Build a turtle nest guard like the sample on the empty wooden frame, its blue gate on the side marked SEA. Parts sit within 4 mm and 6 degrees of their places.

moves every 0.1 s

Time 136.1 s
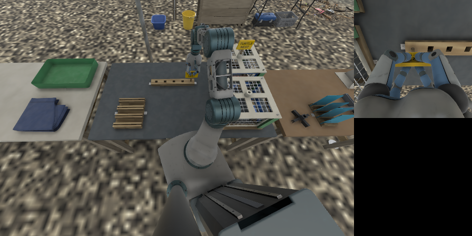C564 R532669433500600500428500569021t500481658i520500658m500520658r479500658e542574368

Rt500522487i470500481m500470481r531500481
Rt500527482i462500472m500461472r539500471
R500498500i464500473
R500492500t500525484i465500474m500463473r537500473
R500483500
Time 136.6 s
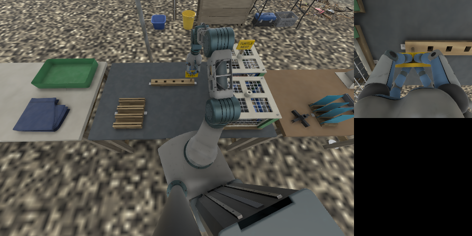C564 R532669433500600500428500569014t500484656i516500656m500518656r482500656e542573368

R501472499500501500500t500524485
R503464498500502500500
R508459493499505500500
R515457487499508500500
R522458481500512500500e516481476
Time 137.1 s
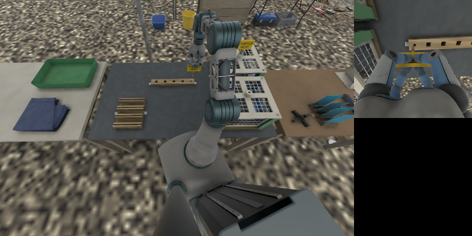C564 R536649430500600500433500574014t500484656i516500656m500518656r482500656e545565361

R528458477500516500500
R530458475499517500500
R529459475499517500500
R529459475499517500500
R530458475499517500500
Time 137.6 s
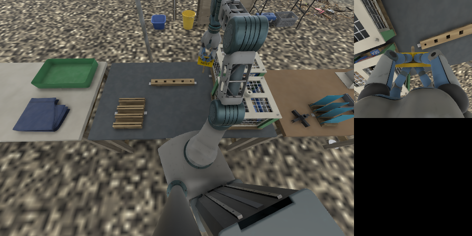C564 R551626417500600501459499591014t500484656i516500656m500518656r482500656e553555345

R530459475499517500500
R530460475499517500500
R532462473499518500500
R535466472500520500500
R537471470500521500500
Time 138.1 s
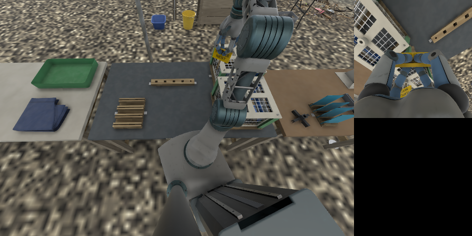C564 R568605403500600501492499600014t500484656i516500656m500518656r482500656e558549331

R538476468499522500500e514495477
R540482466499523500500
R543487465499524500500
R543492464500525500500
R542496464500525500500
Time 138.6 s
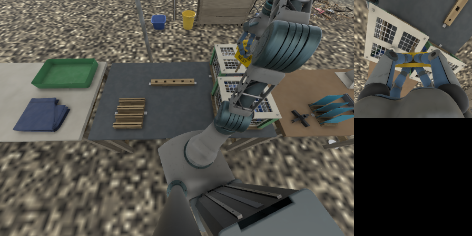C564 R588596386500600500530500595014t500484656i516500656m500518656r482500656e565547318

R543498464499524500500
R542500465499524500500
R537503469500521500500i466500475m499463472r537500472
R530506474500517500500
R518515484499511499500
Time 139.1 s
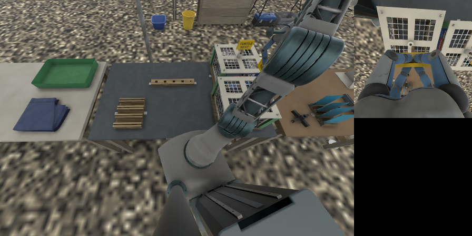C564 R610597367499600500569500572014t500484656i516500656m500518656r482500656e569546310

R508522494
R501519499500501500500
R500511500
R500506500
R500504500
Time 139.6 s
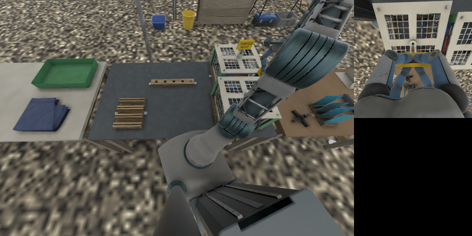C564 R613605365500600500572500569014t500484656i516500656m500518656r482500656e569546308

R500502500
hold
Rm499463472
Rm499463472
Rm499463472
Rt500523486m499463472
Rm499463472
Rm499463472
R500501500m498463472
R500506500m498463472e503501497
R500513500m498463472
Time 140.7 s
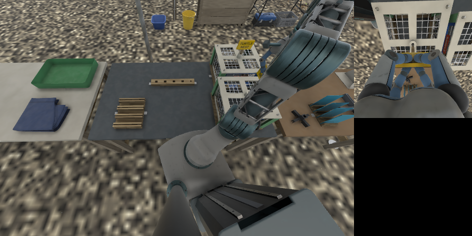C564 R613608365500600500572500569014t500484656i517500656m500518656r482500656e569546307

R500517500500499500500m498463472
R500518501m498463472
R500515501m498463472
R500511500m498463472
R500508500m498463472
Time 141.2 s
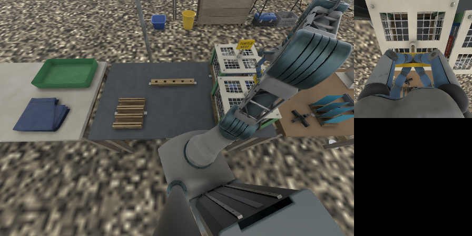C564 R613615365500600500572500570014t500484656i517500656m500518656r482500656e570546307

R500507500m498463472
R500508500m498463472
R500509499m498463472
R500511500m498463472
R500513500m498463472
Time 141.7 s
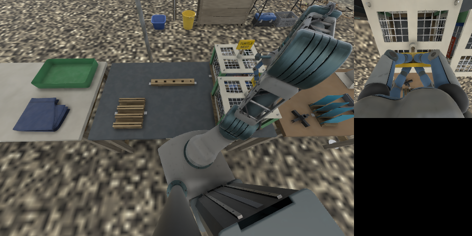C564 R613621365500600500572500570014t500484656i517500656m500518656r482500656e570547308

R500510500m498463472
R499507499m498463472
R500503500m498463471
Rm498463471r538500471
Rt499523486m498463471
Rt499523486m498463471
Rt500518490i473500483m498470480r530500480
Rt500506497i490500495m499489494r511500494
Rt500499500i501500500m500501500r499500500
Rt500497500i503500500m500503500r497500500
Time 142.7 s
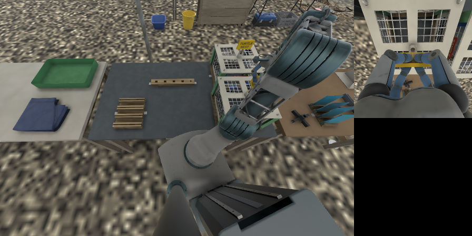C564 R613624365500600500572500570017t500483656i518500656m500519656r481500657e570547308

Rt500495500i505500500m500504500r496500500
Rt500491500i508500500m500508500r493500500
Rt500491501i509500501m500509501r492500501
Rt500494501i506500501m500505501r495500501
Rt500498501i502500501r499500501
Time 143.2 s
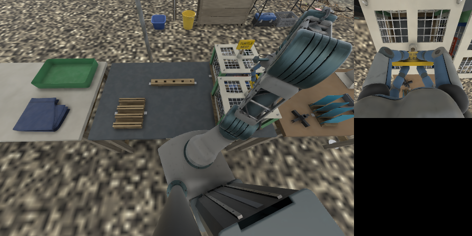C564 R613624365500600500572500570037t500472657i527500657m500528657r472500657e570547308

Rm500499500
Rt500501500
hold
R500499500
R500493500
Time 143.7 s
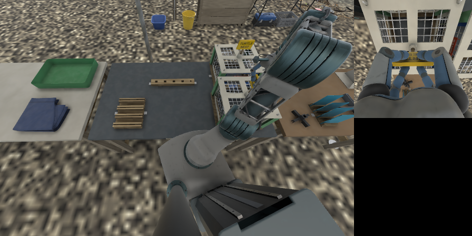C564 R613624365500600500572500570036t500473657i527500657m500528657r473500658e570547308

R499485500
R497476500
R492471500t500494500i506500500m500506500r494500499
R478477500t500483500i517500500m500517500r483500499
R464487501
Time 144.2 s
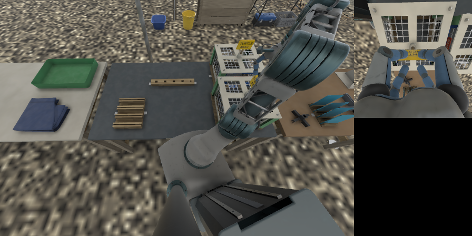C564 R608612365500600500572500570047t500466658i533500658m500533657r468500657e566546306

R454495501r488500500
R451500500e483500484
R451502500
R451502500
R450502501
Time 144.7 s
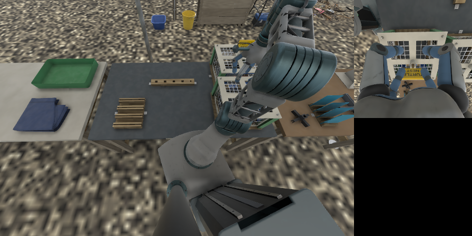C564 R583612365500600500572500570069t500456657i544500657m500544657r456500657e557547298

R451502501
R451502501
R452502501
R457501501
R464501500
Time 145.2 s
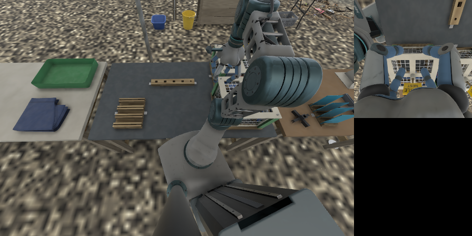C564 R557612366500600500572500570070t500456657i544500657m500544657r456500657e551549294

R475501500
R484501500
R493500501
R498500500
hold
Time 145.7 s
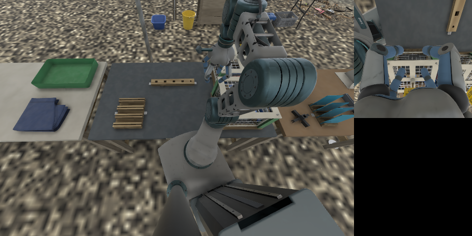C564 R549613366500600500572500570070t500456657i544500657m500544657r456500657e550549294

R501500500
hold
hold
hold
hold
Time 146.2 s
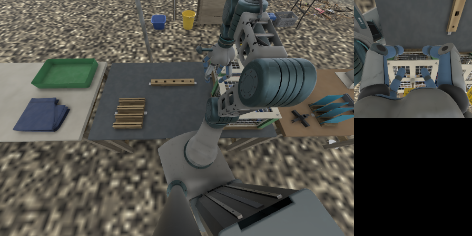C564 R549613366500600500572500570070t500456657i544500657m500544657r456500657e550549294

hold
hold
hold
hold
hold
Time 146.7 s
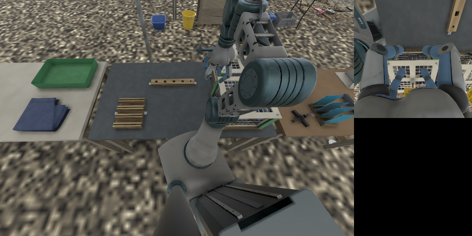C564 R549613366500600500572500570070t500456657i544500657m500544657r456500657e550549294

done
